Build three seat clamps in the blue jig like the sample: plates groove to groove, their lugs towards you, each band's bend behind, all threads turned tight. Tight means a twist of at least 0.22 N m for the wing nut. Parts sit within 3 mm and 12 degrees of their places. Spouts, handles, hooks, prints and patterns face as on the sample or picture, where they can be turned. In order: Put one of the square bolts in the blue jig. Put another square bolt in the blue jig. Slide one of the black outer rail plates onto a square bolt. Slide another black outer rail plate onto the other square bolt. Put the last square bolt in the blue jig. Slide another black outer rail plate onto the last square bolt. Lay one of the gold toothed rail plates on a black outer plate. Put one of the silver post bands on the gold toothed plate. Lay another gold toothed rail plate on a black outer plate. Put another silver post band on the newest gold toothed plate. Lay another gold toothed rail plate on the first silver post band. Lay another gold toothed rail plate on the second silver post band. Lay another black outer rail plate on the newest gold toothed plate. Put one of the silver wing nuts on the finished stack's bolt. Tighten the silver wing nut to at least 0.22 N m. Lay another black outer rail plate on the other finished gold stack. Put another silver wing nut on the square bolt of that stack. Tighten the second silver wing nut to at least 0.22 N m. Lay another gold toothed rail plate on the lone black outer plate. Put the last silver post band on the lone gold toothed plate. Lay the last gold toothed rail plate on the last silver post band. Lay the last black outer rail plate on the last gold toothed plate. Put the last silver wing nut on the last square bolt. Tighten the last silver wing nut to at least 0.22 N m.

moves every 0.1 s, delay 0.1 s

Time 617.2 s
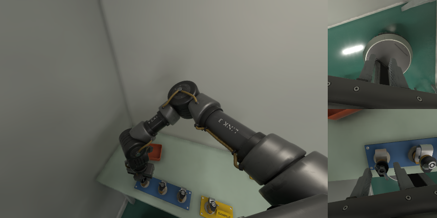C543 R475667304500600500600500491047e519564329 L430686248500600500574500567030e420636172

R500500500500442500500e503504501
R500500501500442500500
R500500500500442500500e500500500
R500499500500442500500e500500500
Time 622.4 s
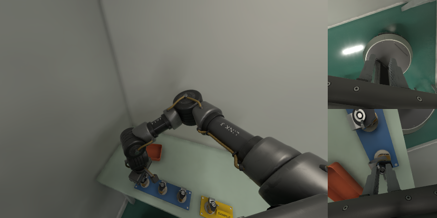C543 R475667304500600500468500405020e523573330 L430686248500600500574500567030e421636172

R500500499500442500500e492484499
R500499500500442500500
R501499500500441500500
R500500500500442500500e499496500
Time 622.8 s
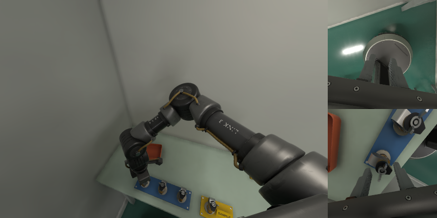C543 R475667304500600500553500415047e520566330 L430686248500600500574500567030e421636172

R500500500500442500500e501503500
R500500500500442500500e500500500
R500500501500442500500e500499500
R500500500500442500500e500500500
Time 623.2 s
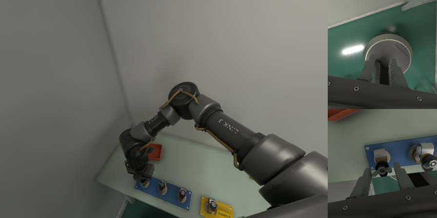C543 R475667304500600500599500488047e519565330 L430686248500600500574500567030e420636172

R500500500500442500500e502499501
R500500500500442500500e500499500
R500500500500442500500e503503501
R500500500500442500500
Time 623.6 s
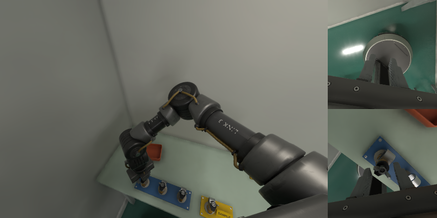C543 R475667304500600500572500569047e519565330 L430686248500600500574500567030e421636172

R501500500500442500500e502500501
R500499500500441500500
R500500500500442500500e500500500
R500500500500442500500e502500501
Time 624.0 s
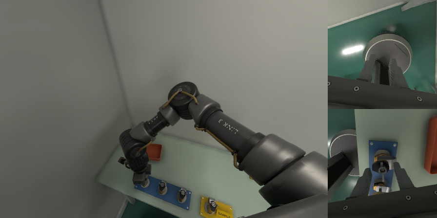C543 R475667304500600500481500598047e519564329 L430686248500600500574500567030e421636172

R501500500499442500500e502502501
R500499500500442500500
R500500500500442500500e500500500
R500500499500442500500e501502500
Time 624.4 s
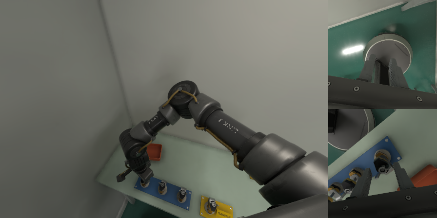C543 R475667304500600500418500557047e519563329 L430685248500600500574500567030e420636172

R500500499499441500500
R500500500500446500460
R500500501500471500460
R500500500500500500460
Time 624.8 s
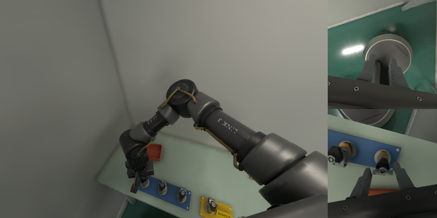C543 R475667304500600500402500480045e518562329 L430686248500600500574500567030e420636172

R500501500500528500463
R501501500500548500500
R500500500500557500500
R501500500500558500500
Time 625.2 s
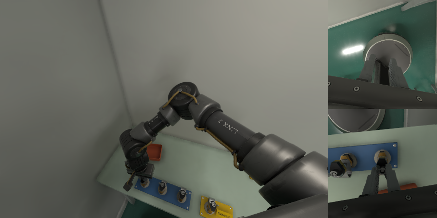C543 R475667304500600500404500529016e519565329 L430686248500600500574500567030e421636172

R501500500500558500500
R501500500500559500500
R501500500500559500500
R500500500500559500500e501503500
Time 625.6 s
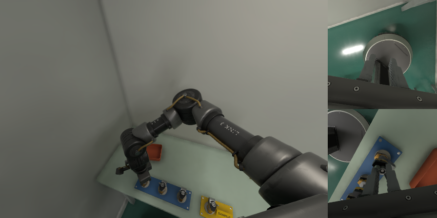C543 R475667304500600500462500592016e523572330 L430686248500600500574500567030e421636172

R500500500500559500500
R500500500500559499500e499499500
R500500500500558500500e499498500
R501500500500558500500e499498500
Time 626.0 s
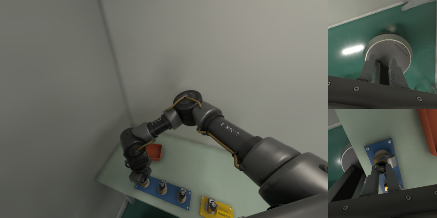C543 R475667304500600500548500588016e523573330 L430686248500600500574500567030e420636172

R501500500500558500500e499498500
R500500500500558500500
R500500499500559499500e499502499
R500500499500559499500e497498499
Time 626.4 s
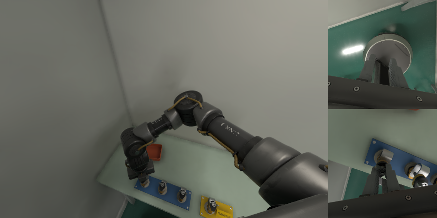C543 R475667304500600500598500518016e524573330 L430686248500600500574500567030e420636172

R501500500500558500500e499497500
R501500500500558500500e500500500
R500500500500558500500e499499500
R500500500500558500500e500502500 Le503501499
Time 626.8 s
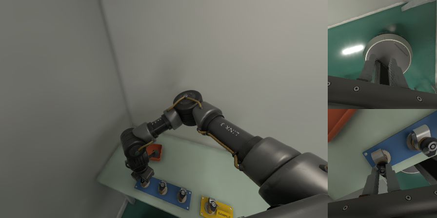C543 R475667304500600500576500435016e523573330 L430686248500600500574500567030e420636172

R500500500500559500500e500499500
R500500500500559500500e501501500
R500500500500558500500e499498500
R500500500500558500500
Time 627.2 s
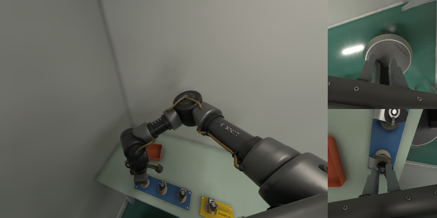C543 R475667304500600500498500400016e523573330 L430686248500600500574500567030e421636172

R500500500500558500500e504508500
R501500500500554500500
R501500500500534500500
R501500500500512500500
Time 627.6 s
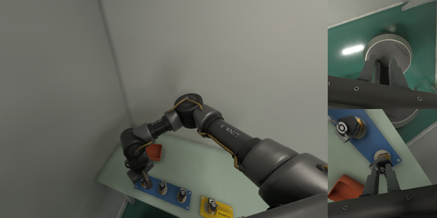C543 R475667304500600500426500433016e524576330 L430686248500600500574500567030e421636172

hold
hold
hold
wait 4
R501499500500496500531
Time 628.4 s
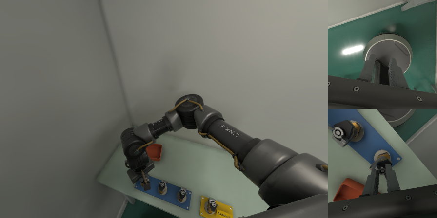C543 R475667304500600500423500436016e525577330 L430686248500600500574500567030e421636172

R501499500500489500500
R500499500500472499500
R500500500500456499500e493487500
R499500500500448500500
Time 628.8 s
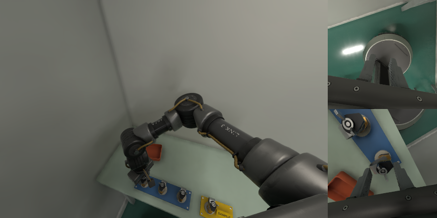C543 R475667304500600500446500416047e524576330 L430686248500600500574500567030e421636172

R500500500499447500500
R500500500500447500500e494485500
R500500500500447500500
R500499500500447500500
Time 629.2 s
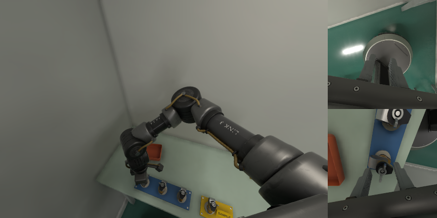C543 R475667304500600500523500403047e522569330 L430686248500600500574500567030e421636172

R500499500500447500500
R500500500500447500500e499495500
R500500500500447500500
R501500500500447500500e500500500
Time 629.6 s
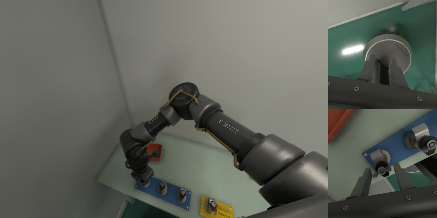C543 R475667304500600500586500449047e520565330 L430686248500600500574500567030e421636172

R500499500500446500500
R500500500500447500500e502500501
R500500500500447500500e502501501
R500500500500447500500e503504501
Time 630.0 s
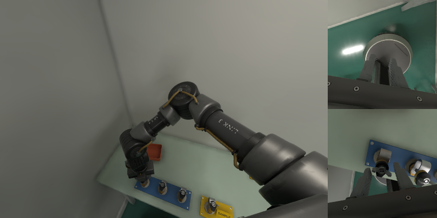C543 R475667304500600500596500528047e519564330 L430686248500600500574500567030e421636172

R500499500500447500500
R500500500500447500500e500500500
R500500500500447500500e502501501
R500500500500447500500
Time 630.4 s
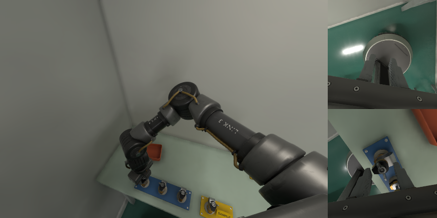C543 R475667304500600500546500589047e519565330 L430686248500600500574500567030e421636172

R500500501500450500460e500499500
R500500500500473500460
R501501500500500500460
R500500500500526500466
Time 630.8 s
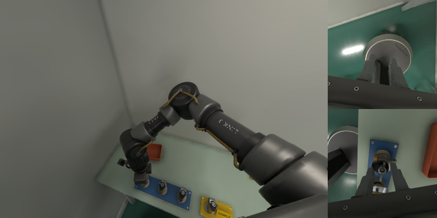C543 R475667304500600500494500600027e519565330 L430686248500600500574500567030e421636172

R500500500500544500500
R500500500500552500500
R500500500500554500500
R500500500500554500500
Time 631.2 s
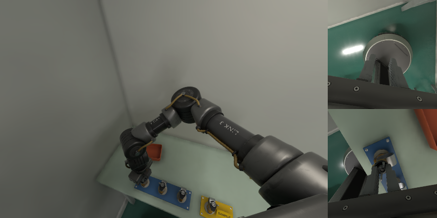C543 R475667304500600500557500582016e522569330 L430686248500600500574500567030e421636172

R500500500500553500500e503507500
R500500500500553500500e501502500
R500500500501553500500e501502500
R501500500501554500500e499498500
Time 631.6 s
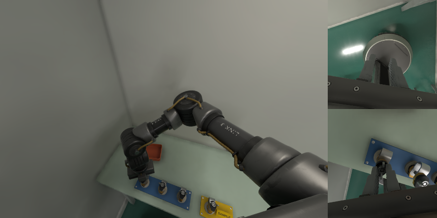C543 R475668304500600499599500515016e524573330 L430686248500600500574500567030e421636172

R501500500500553500500e499498500
R501500501500554500500e499498500
R501500500500554500500e500501500
R501500500500554499500e499498500
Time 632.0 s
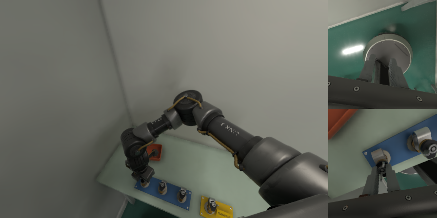C543 R475667304500600500579500439016e524573330 L430686248500600500574500567030e421636172

R500500500500552499500e498500499
R500500500500553500500e500500500
R500500500500554500500e500500500
R500500500500554500500
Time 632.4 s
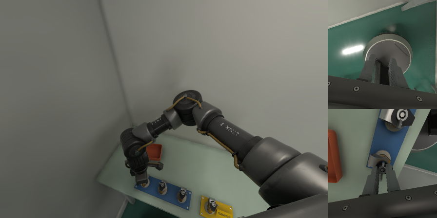C543 R475667304500600500510500401016e523573330 L430686248500600500574500567030e421636172

R500500500500553500500e500500500
R500500500500554500500e499498500
R500500500500550500500
R501500500500531500500
